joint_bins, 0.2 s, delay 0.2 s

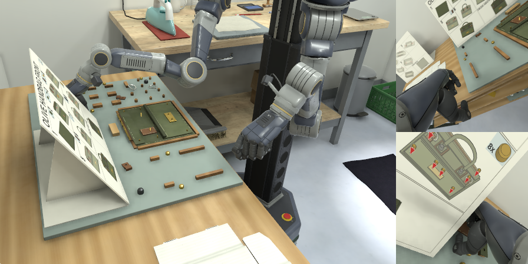R joints -21 47 52 71 -32 -63 -6, 635 -308 8, 2 -1 -100, 92 -40 2, 27, tips 16 18 106, 17 76 107, 6 44 74, -10 40 66, -21 39 60. L joints 42 16 -19 120 27 -102 -24, 420 275 77, 0 0 -100, -97 26 0, 23, tips 17 -21 106, 17 -73 108, 6 -44 74, -10 -40 66, -21 -39 60. Torso joints 553. Base. Camera 1055 698 640, -60 -59 -55, -72 69 4

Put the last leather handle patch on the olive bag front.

128 128 128 128 128 128 128 51 128 128 128 128 126 128 128 128 128 128 128 128 128 128 128 128 128 128 128 128 128 128 60 128 128 128 128 128 128 128 128 128 128 128 128 128 128 128 128 128 128 128
